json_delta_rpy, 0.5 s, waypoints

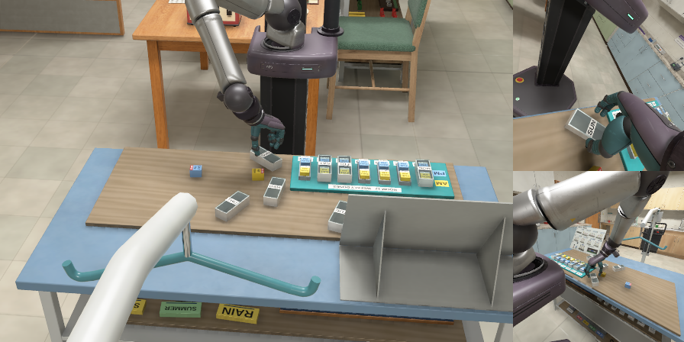R 399 -18 64, 0 1 -100, -75 66 0, 52, tips 15 13 124, 23 80 125, 6 80 125, -10 40 66, -21 39 60. Base. Camera 1992 136 1037, -83 -9 -55, -11 99 0

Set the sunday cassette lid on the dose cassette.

{"arm": {"position": {"x": 0.9, "y": -0.7, "z": -19.8}, "grip": 0.39, "thumb": {"thumb_x": 0.1, "thumb_y": 7.3, "thumb_z": 0.0}, "index": {"index_x": 0.8, "index_y": -8.6, "index_z": 0.0}, "middle": {"middle_x": 0.0, "middle_y": -8.7, "middle_z": 0.0}, "ring": {"ring_x": -0.1, "ring_y": -0.2, "ring_z": -0.4}, "little": {"little_x": 0.3, "little_y": -0.1, "little_z": 0.0}}, "base": {"forward": 0.0, "left": 0.4, "turn_left": 0.0}}
